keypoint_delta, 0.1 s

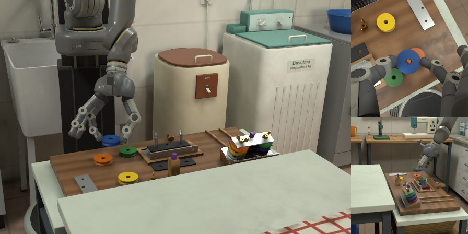R -167 537 1202, -5 86 -51, -100 0 10, 45, tips 0 -37 176, 30 99 173, 0 31 177, -30 103 173. Camera 1439, 1 37 93, 100 -3 0

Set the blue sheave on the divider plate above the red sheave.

R544487520500500506528500492t500515496i500495503m500479494r500495503
